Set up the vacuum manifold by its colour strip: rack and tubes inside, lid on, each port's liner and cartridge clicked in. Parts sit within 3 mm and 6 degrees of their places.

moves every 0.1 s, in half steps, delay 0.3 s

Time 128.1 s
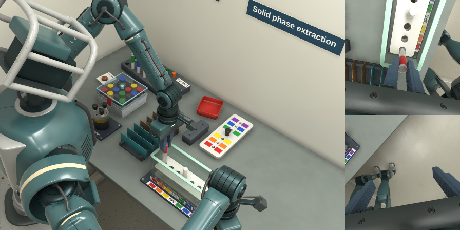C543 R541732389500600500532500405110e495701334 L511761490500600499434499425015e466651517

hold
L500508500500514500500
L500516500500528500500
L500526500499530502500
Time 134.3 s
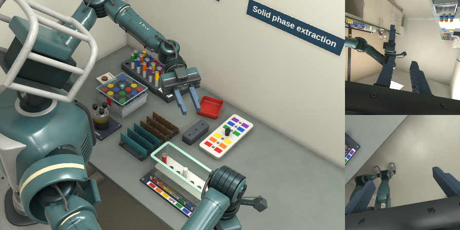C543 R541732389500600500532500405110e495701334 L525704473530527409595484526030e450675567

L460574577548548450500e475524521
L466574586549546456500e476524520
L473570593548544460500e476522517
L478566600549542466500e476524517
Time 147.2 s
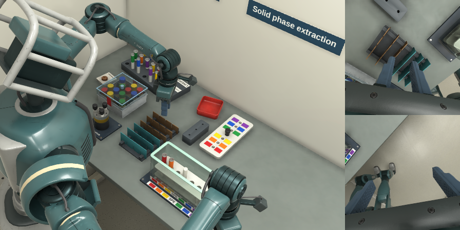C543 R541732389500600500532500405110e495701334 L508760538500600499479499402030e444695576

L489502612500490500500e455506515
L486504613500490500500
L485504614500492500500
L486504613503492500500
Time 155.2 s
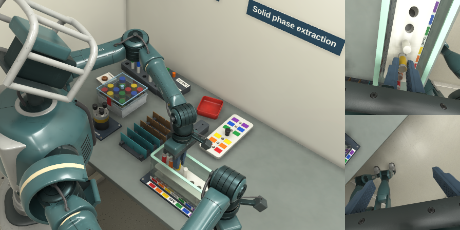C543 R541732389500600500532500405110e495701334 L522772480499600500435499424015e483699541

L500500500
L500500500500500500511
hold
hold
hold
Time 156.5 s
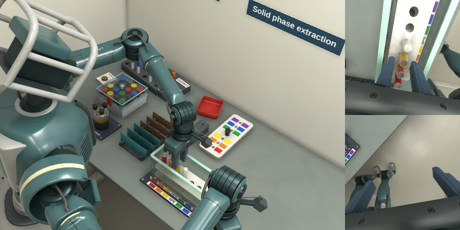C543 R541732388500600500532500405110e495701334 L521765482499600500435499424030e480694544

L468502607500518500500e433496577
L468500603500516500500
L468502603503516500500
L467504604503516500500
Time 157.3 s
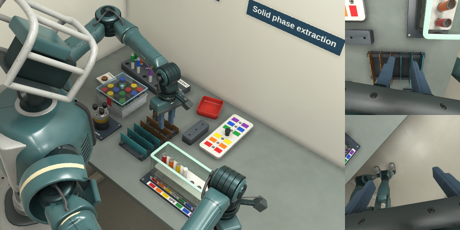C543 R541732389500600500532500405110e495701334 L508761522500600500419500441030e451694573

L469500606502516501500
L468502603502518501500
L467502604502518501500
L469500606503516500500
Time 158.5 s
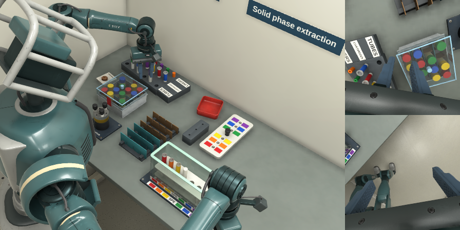C543 R541732389500600500532500405110e495701334 L487762585500600499403500474030e413701584

L469500606503516500500
L469502606502516501500
L470504601500518500500
L473510593500518500500
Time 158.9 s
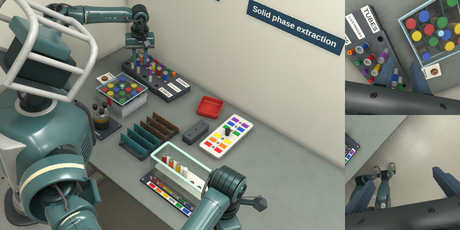C543 R541732389500600500532500405110e495701334 L479762610500600500401500488030e410703584

L477520580502516501500
L487530550
L495532521
L499520504501500498500
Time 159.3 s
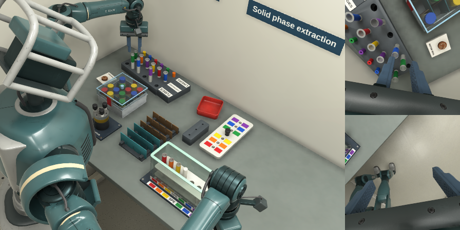C543 R541732389500600500532500405110e495701334 L473763628500600499400500499030e414703584

hold
L500500500
hold
L500502500
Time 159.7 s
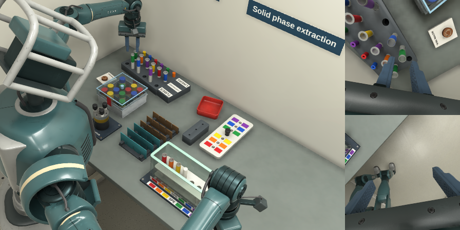C543 R541732389500600500532500405110e495701334 L471768635500600500400500503030e417705584

L500510500
L501520498
L501532498
L501538498500502500500
Re500502500 L500534500e508502499
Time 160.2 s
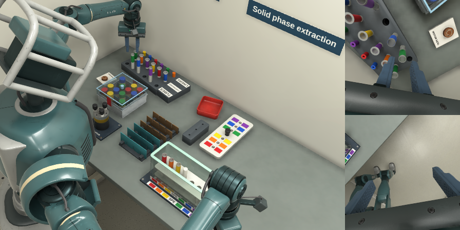C543 R541732389500600500532500405110e495701334 L471770635500600500400500502030e417705584

L500524500
L500512500
hold
hold
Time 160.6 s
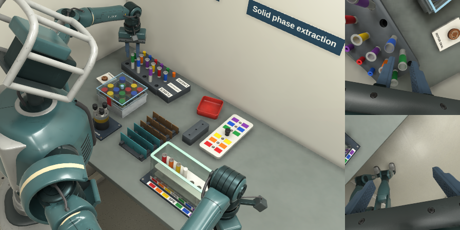C543 R541731389500600500532500405110e495701334 L471776635500600500400500503030e419706584

L500500500500500500482
hold
hold
hold
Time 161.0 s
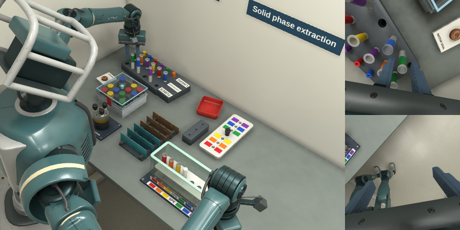C543 R541732389500600500532500405110e495701334 L471778635500600500400500503028e419706584

L500500500500500500494
hold
L500496500
L500482500
L500462500
L500432500
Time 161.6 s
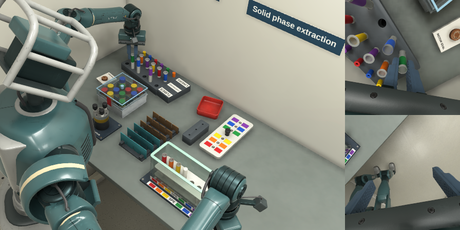C543 R541732389500600500532500405110e495701334 L471778635500600500400500503015e419706584

L502406497
L509398477
L515408454500498500500
L525434427500490500500
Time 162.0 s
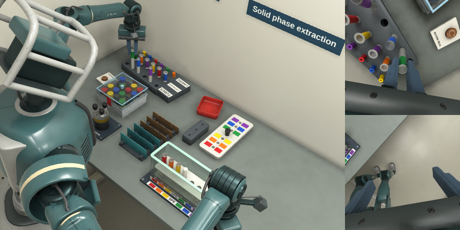C543 R541732389500600500532500405110e495701334 L471770635500600500400500503015e417704584

L531462409499482502500
L537480396499480502500
L538490392500480500500
L539494390498482499500e503494500
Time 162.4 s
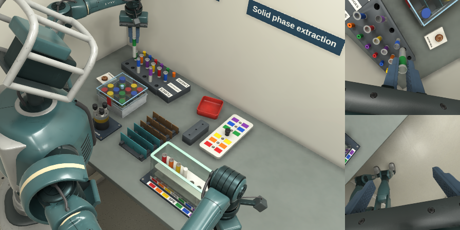C543 R541732389500600500532500405110e495701334 L476751623500600500400500499015e412700584

L538496392497484500500e513490499
L540496393497484500500e526486499
L539496390498482499500
L538494392498482499500
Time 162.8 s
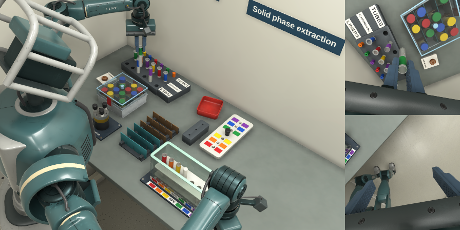C543 R541732389500600500532500405110e495701334 L483748604500600501401500486015e411699583

L539494390500484500500
L541494391500484500500
L539494390498484499500e557478489
L538494392498482499500e559476486
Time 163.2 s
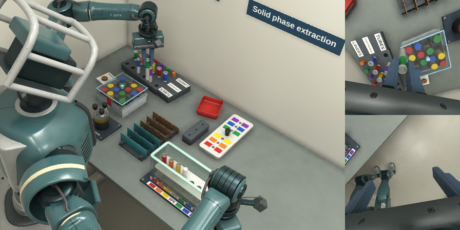C543 R541731389500600500532500405110e495701334 L492747579500600500404500473015e419696583

L537494394497482500500e566474480
L540494393497484500500
L540492393498484499500
L538494392500484500500
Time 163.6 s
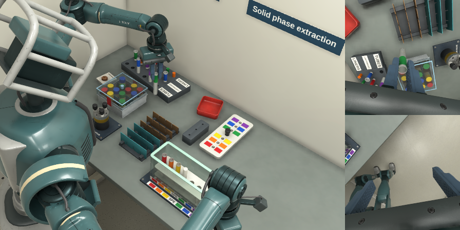C543 R541731389500600500532500405110e495701334 L500746559500600501407500463015e429693581

L536494391500482500500
L537494394498482499500e576474449
L538492392498484499500e575476443
L540492393498484499500e575482436
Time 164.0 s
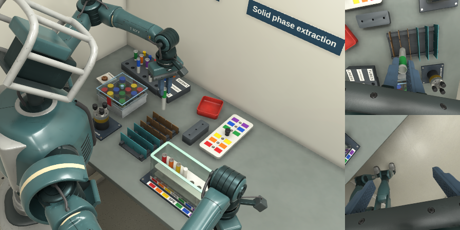C543 R541732389500600500532500405110e495701334 L508744536500600500412500452015e445688575

L538494392500484500500e572486431
L538494392500484500500e569488424
L538492392498484499500e564490421
L537494394497484500500e558492416
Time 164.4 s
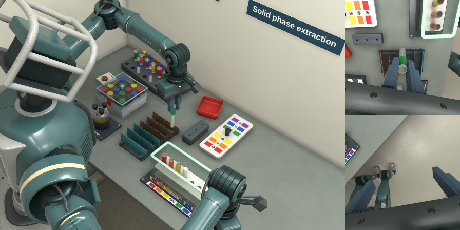C543 R541731389500600500532500405110e495701334 L517743514500600500419500442015e461683563

L537496394498482499500
L537502396500482500500
L534512404500484500500
L524548431498490499500
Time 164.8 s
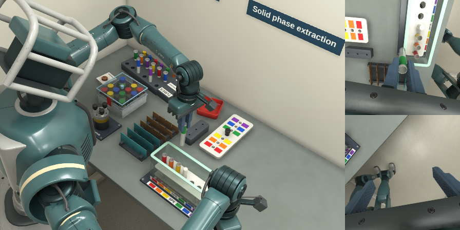C543 R541731389500600500532500405110e495701334 L525741491500600500426500432015e475681546

L514578463
L505576489
L502552497500500500500
L500524500
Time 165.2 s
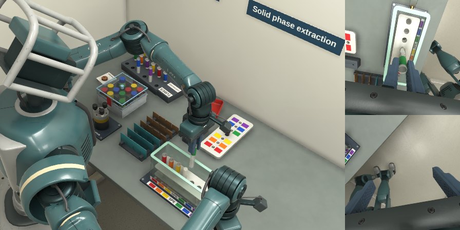C543 R541732388500600500532500405110e495701334 L532745471500600500434500424015e484684528

L500508500
hold
hold
L500508500
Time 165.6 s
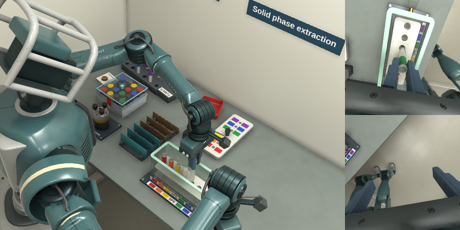C543 R541732389500600500532500405110e495701334 L533757470500600500435500424015e486690527

L502520501
L502534501
L500544500
L500550500
L500550500
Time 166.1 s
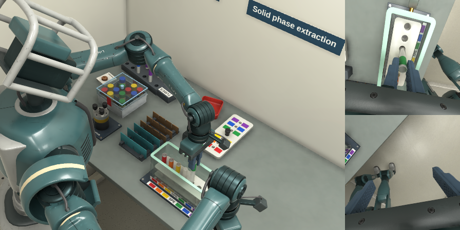C543 R541732389500600500532500405110e495701334 L533760470500600500435500424015e487692527

L500544500
L498534499
L501518498
L500506500
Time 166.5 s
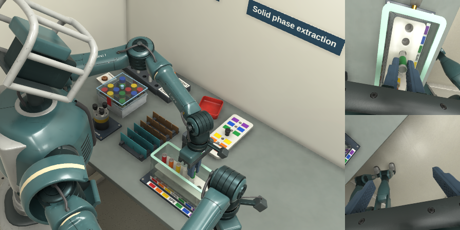C543 R541732389500600500532500405110e495701334 L533770470500600500435500424015e488697526

hold
hold
hold
hold
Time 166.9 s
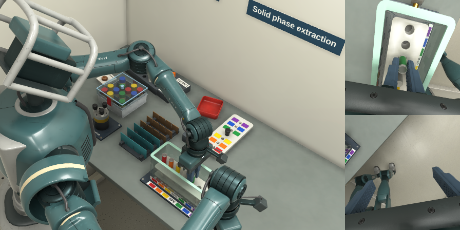C543 R541732389500600500532500405110e495701334 L533773470500600500435500424015e488698526

hold
hold
hold
hold
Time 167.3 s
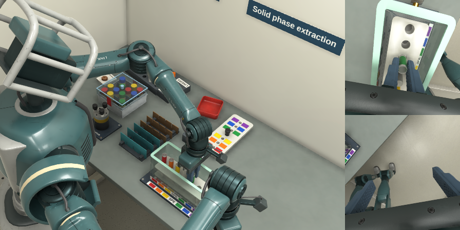C543 R541732389500600500532500405110e495701334 L533773470500600500435500424015e488698526

hold
L500500500500500500511
hold
hold
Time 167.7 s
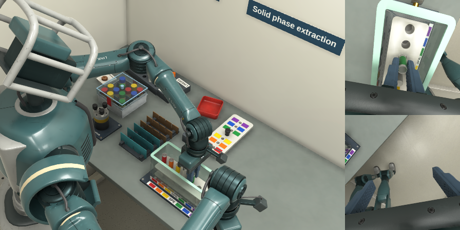C543 R541732389500600500532500405110e495701334 L533773470500600500435500424015e488698526

hold
L500496500
L500482500
L499462504500500500504
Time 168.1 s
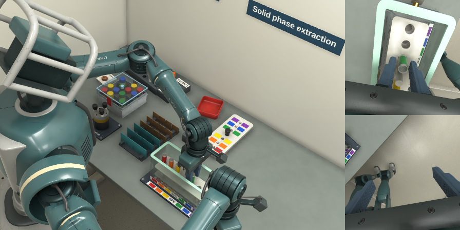C543 R541732389500600500532500405110e495701334 L533773470500600500435500424026e488698526

L493442520498500499500
L485436541
L478460573497500498500e468468573
L470488594497502498500e456478589
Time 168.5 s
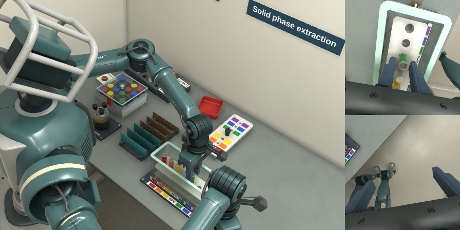C543 R541732389500600500532500405110e495701334 L533770470500600500435500424030e488696527

L467502604498502496500
L466502606498502496500
L466500606497502498500
L464502605497502498500
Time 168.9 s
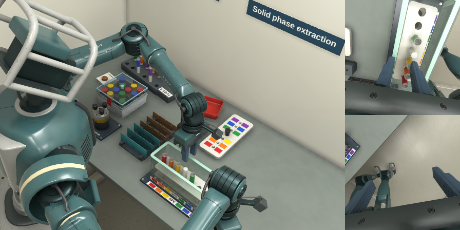C543 R541732389500600500532500405110e495701334 L529761484502600498434500425030e481690541

L466502606498502496500
L467500604498502496500
L467500604497502498500e420506561
L466500603497502498500
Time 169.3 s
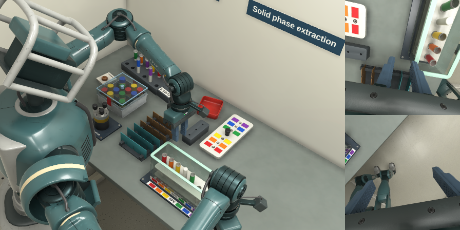C543 R541732389500600500532500405110e495701334 L520761509505600495433500426030e463690564

L466500603497502498500
L466502606498502496500
L466502606498502496500
L467502604
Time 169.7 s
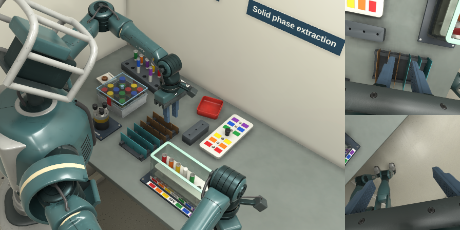C543 R541731389500600500532500405110e495701334 L513761528507599493432500427030e449692573

L466500606497502498500
L466500603497502498500e431512514
L464500605498502496500e434508510
L467500604498502496500
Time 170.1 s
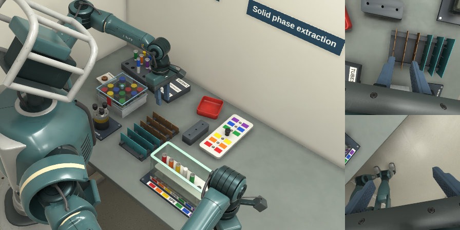C543 R541732389500600500532500405110e495701334 L506762550510599491431500428030e431696581

L467500604497502498500
L466500603497502498500
L464502605498502496500
L464502605498502496500
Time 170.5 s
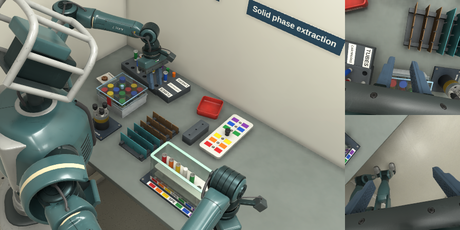C543 R541732388500600500532500405110e495701334 L497762574512598487430500429030e415700584

L467500604497502498500
L467500604497502498500
L467502602498502496500
L467506602498502496500
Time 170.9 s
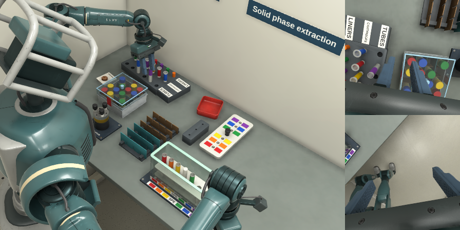C543 R541732389500600500532500405110e495701334 L490762593515598485429500430030e410702584

L469512598498502496500e534494500
L474522585498502499500e541498497
L484528553
L492532521
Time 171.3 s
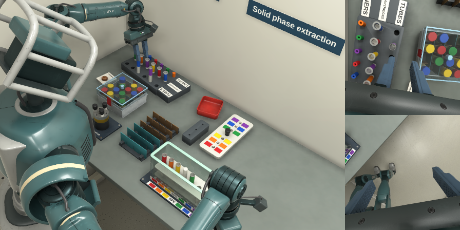C543 R541731389500600500532500405110e495701334 L482763618517597481428500431030e413703584

L498520506
L500506500501500498500
hold
hold
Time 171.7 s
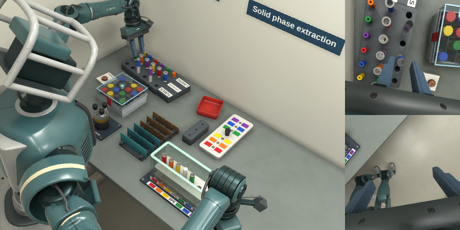C543 R541732389500600500532500405110e495701334 L478768627517597481427499431030e418704584

L500510500
L500520500
L500532500
L502536501
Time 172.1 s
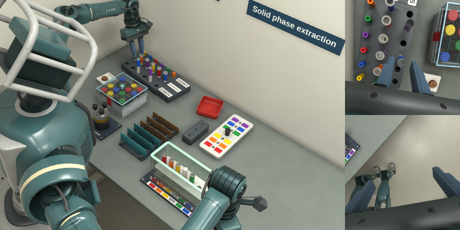C543 R541732389500600500532500405110e495701334 L479768627518597481427500432030e418704584

L500534500
L501526498
L500514500
hold
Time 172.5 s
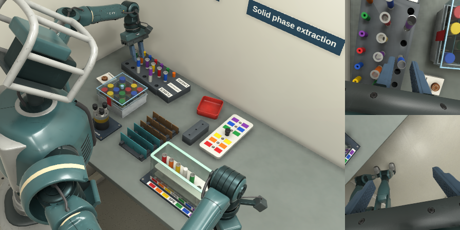C543 R541732389500600500532500405110e495701334 L479775627518597481427500431030e419706584

hold
L500498500500500500482
hold
L500500500
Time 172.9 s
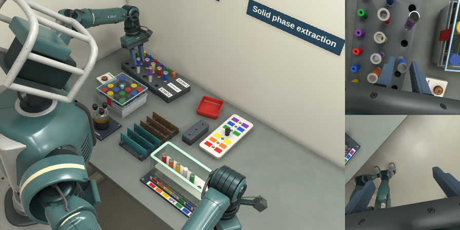C543 R541732389500600500532500405110e495701334 L479778627518597481427500432030e420707584

hold
L500500500500500500494
hold
L500498500
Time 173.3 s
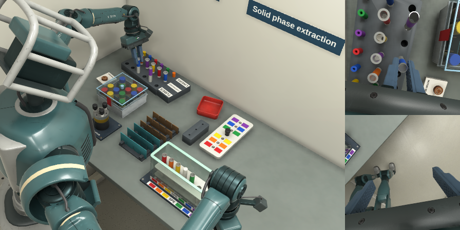C543 R541732389500600500532500405110e495701334 L479777627518597481427500432015e419707584

L500484500
L500464500
L500432500
L502408494
L508398479
L513406458
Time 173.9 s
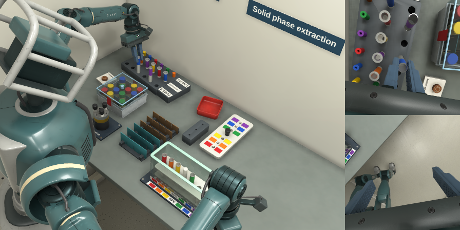C543 R541732389500600500532500405110e495701334 L479772627518597481427500432015e418705584

L524430431
L531460412500498500500
L536480398e478492499
L538488392500498500500
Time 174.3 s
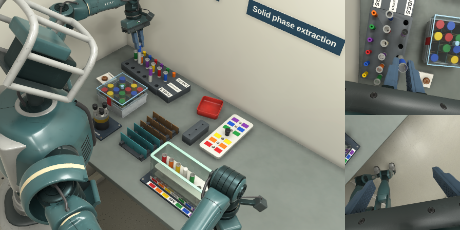C543 R541732389500600500532500405110e495701334 L481752621518597482427501431015e412700584

L538494392497498500500
L537496394497498500500
L538494395498498499500
L540494393500498500500
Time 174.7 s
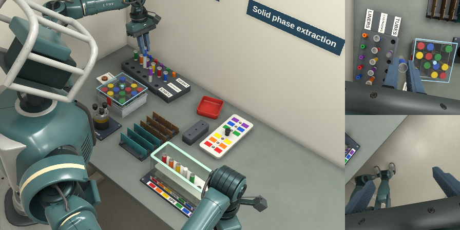C543 R541732389500600500532500405110e495701334 L488748603518597482428501431015e409699583

L538494392500498500500
L537494394498498499500e537480497
L537494396498498499500
L538492395
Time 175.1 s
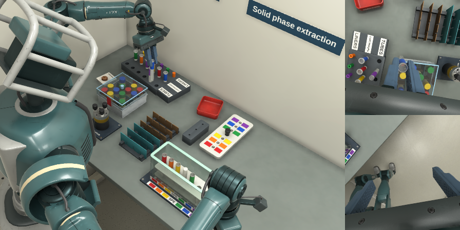C543 R541732389500600500532500405110e495701334 L496747580518597482429500429015e412698583

L538494392499498502500
L537494394
L537494394498498499500e566472480
L538492395498498499500e570468474
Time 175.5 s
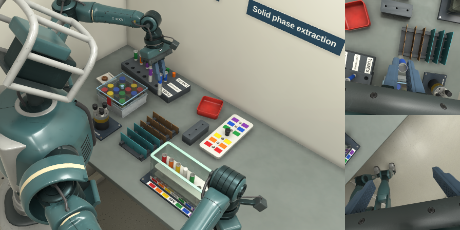C543 R541731389500600500532500405110e495701334 L504746558519597483430500428015e421694582

L538492395498498499500
L538494395498498499500
L536494395
L536492395500498500500
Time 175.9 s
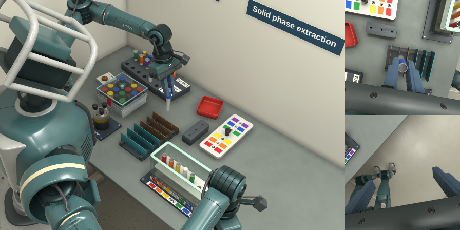C543 R541732389500600500532500405110e495701334 L514744533518597483431500427015e440687577

L537492394500498500500e576474441
L538494395e574476435
L538494395498498499500e569482431
L537494394e568488426
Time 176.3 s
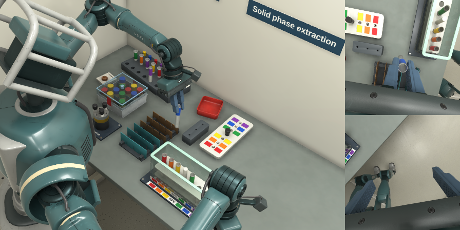C543 R541732389500600500532500405110e495701334 L521743513519597483432500426015e452684569

L536492395498498499500e561488421
L537494396500498500500
L537502396500498500500
L534514401498498499500
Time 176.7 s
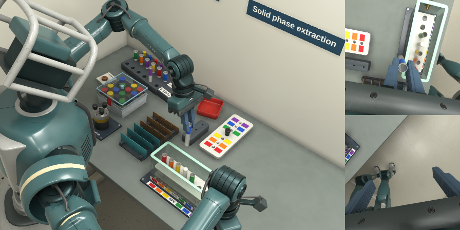C543 R541732389500600500532500405110e495701334 L530742491519597483433500425015e468680555

L524548431498498499500
L514576463
L504576488
L501552498
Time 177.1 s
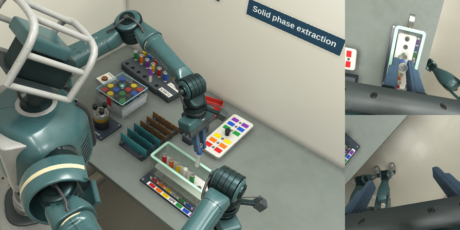C543 R541732388500600500532500405110e495701334 L538742470519597483435500424015e480680536

L500524500
hold
hold
hold
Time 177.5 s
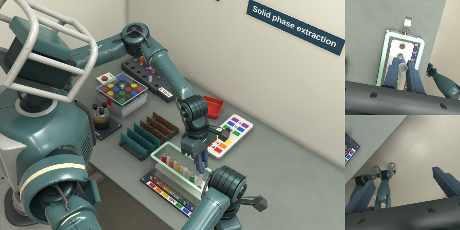C543 R541732389500600500532500405110e495701334 L539756465520597483435500424015e484687532

L500508503
L500520503
L499534502497500500500
L500544500
L500550500
